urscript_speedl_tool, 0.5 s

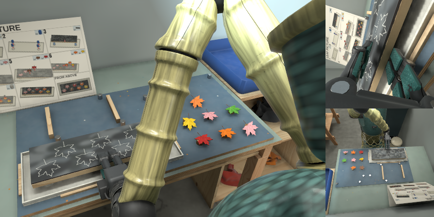R -121 588 492, -38 36 85, 15 93 -33, 40. Camera 649, 3 62 78, 100 -4 0

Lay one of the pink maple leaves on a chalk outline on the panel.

speedl(in_tool([0.000, -0.006, -0.050, -0.18, -0.01, 0.01]), a=5)
rq_move(163)
